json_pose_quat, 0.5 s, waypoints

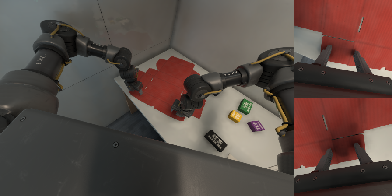R 395 -117 19, 16 3 -99, -30 -95 -8, 60. L 490 180 19, 11 -12 -99, -30 -95 8, 60. Base. Camera 114 16 605, 50 12 -86, 23 -97 0
{"right": {"position": [0.395, -0.117, 0.019], "rotation": [0.029, -0.985, 0.155, -0.075], "gripper": 0.060}, "left": {"position": [0.490, 0.180, 0.019], "rotation": [0.052, 0.985, -0.150, 0.063], "gripper": 0.060}, "base": [0.000, 0.000, 0.000]}

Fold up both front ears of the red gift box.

{"right": {"position": [0.417, -0.138, 0.014], "rotation": [0.037, -0.993, 0.080, -0.073]}, "left": {"position": [0.465, 0.171, 0.014], "rotation": [0.051, 0.994, -0.074, 0.065]}}
